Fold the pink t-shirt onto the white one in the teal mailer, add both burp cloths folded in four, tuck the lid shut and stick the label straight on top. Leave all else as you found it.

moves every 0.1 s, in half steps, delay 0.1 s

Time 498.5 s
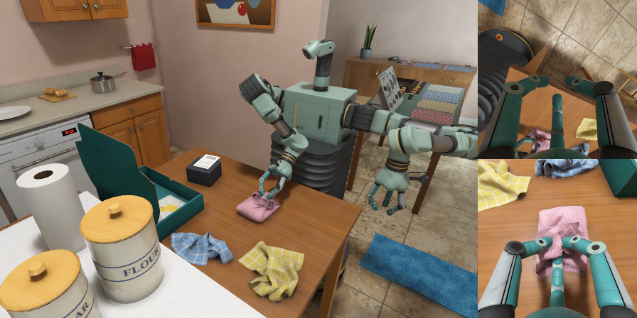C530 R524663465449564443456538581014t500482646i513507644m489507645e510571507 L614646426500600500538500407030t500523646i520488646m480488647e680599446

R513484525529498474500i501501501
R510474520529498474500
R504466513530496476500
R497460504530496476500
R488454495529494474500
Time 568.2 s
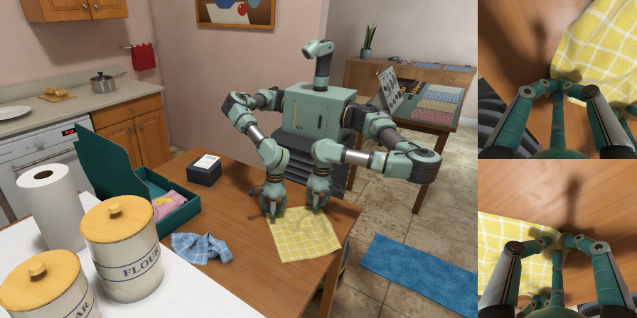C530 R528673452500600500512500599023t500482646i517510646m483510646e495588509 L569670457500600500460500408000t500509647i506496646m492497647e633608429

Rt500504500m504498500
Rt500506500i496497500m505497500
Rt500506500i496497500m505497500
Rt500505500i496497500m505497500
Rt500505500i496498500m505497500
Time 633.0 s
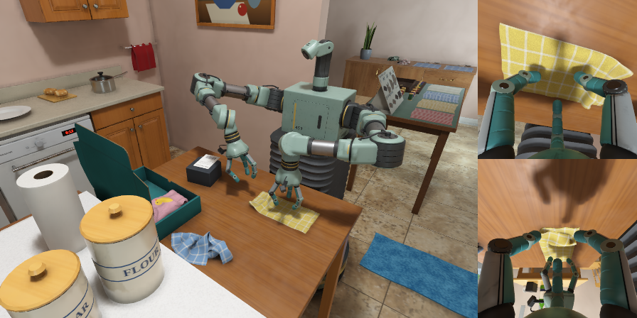C530 R505653484532592475589480541060t500462647i533519647m468519647e457581561 L541663456500600500402500482060t500538647i533481647m467481647e606596432

R551528472488500486500 L521530487500466500500
R541522479490500489500 L516526492498474501500
R527514487 L510518497500484500500
L506508499
R506500499499500498500
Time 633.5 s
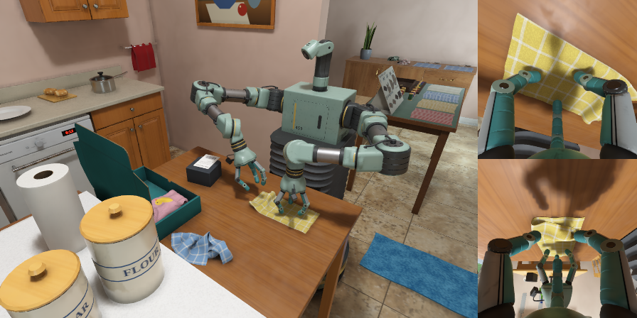C530 R513658478539587470587476542060t500462647i533519647m468519647e457588556 L545669453500600500407500463060t500538647i533481647m467481647e611601430

hold
hold
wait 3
R499498503
hold
hold
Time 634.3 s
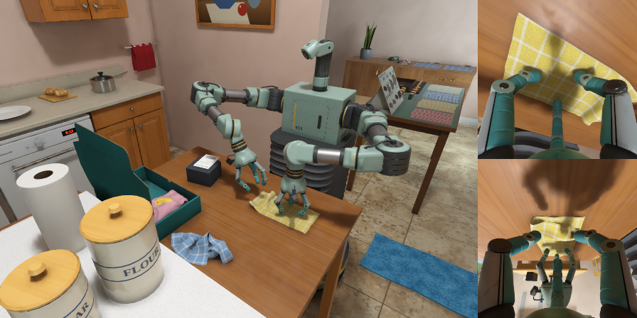C530 R513658478540587469587475542060t500462647i533519647m468519647e457589556 L545669453500600500408500462060t500538647i533481647m467481647e611602430

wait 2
R506498499500502500500t500501500i498499500m501499500 L501498502
R511500495499506498500t500509498i488493497m511493497
R518502487496508497500t500503500i497498500m503498500 L501500502
R521506480496512497500t500508498i490494497m509494497 L501502502
R523510479496514496500t500499501i502501501m498501501 L501504502
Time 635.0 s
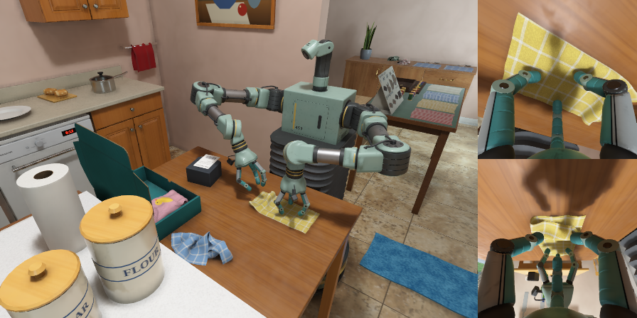C530 R514659477540586468588475540046t500468646i526516646m474515645e457589555 L545669453500600500408500462060t500538647i533481647m467481647e611602430

R523514479496516496500 L501504502
R522516482496518496500e507508479 L503504501
R521518483493518495500e509508478 L501504502
R520522486493518495500e506512481 L501506502
R518526491495516494500i501500500 L501506502
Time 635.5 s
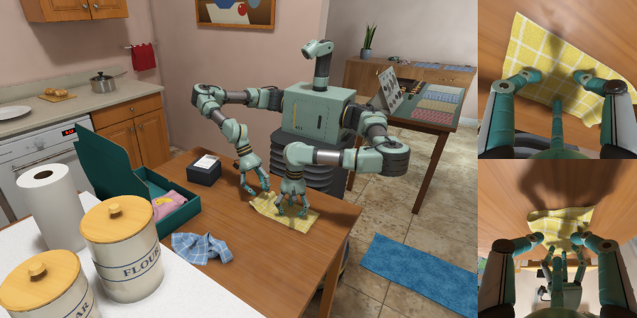C530 R518662473538584461591473531049t500467647i528516647m472516646e458590551 L545671453500600500408500462060t500538647i533481647m467481647e611603430

R513530496496514497500 L501506502
R511532499 L501504502
R507528501 L501504502
R504520500500502500500
R503512501
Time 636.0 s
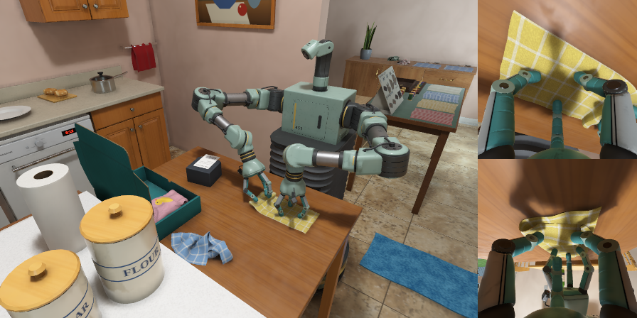C530 R521668471536582456593472524049t500467647i528516647m472516646e459594549 L545672453500600500408500462060t500538647i533481647m467481647e610604430

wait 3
Li500499499m501501500
hold
hold
R500498504500498500500 L503500501
R497498508500494500500
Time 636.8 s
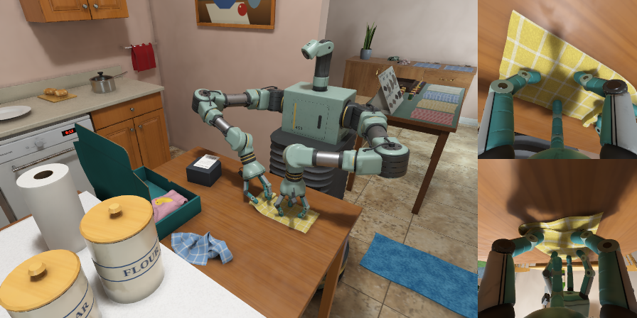C530 R521670471536582456593472523049t500467647i528516646m472516646e459595548 L545672453500600500408500462060t500538647i533481646m467481647e610604430

R495498512499490498500 Li500500501
R493498513499486498500
R494498514500484500500
R494498514500484500500
R494498514498484501500
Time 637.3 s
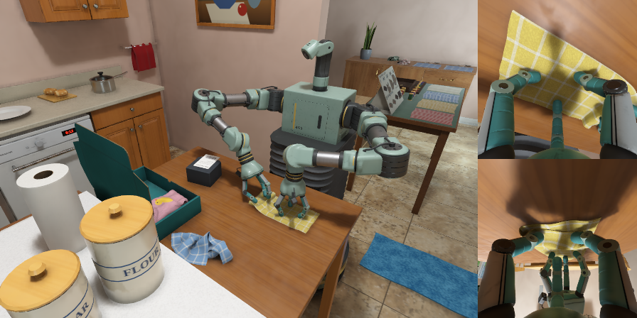C530 R520670473540582458591471530049t500467647i528516646m472516646e458596550 L545672453500600500408500462060t500538647i533481647m467481647e611604430

R495498516500484500500
R495498516500484500500
R496498513500484500500
R496498511500488500500
R499498507500492500500
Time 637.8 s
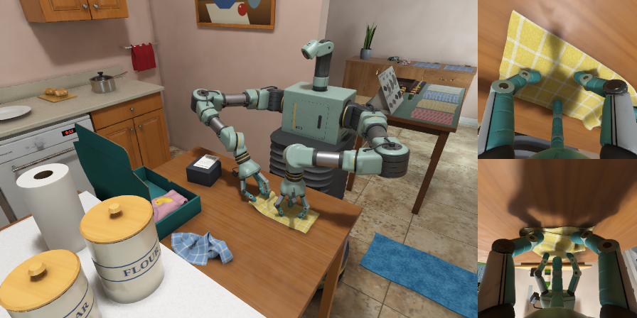C530 R518670476544582463587471540049t500467647i528516646m472516646e457597553 L545672453500600500408500462060t500538647i533481647m467481647e611604430

hold
Lm502501500
Li500501500
hold
Lm501500500
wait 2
R498492505e502492499 L503494501
R496482506 L503488501
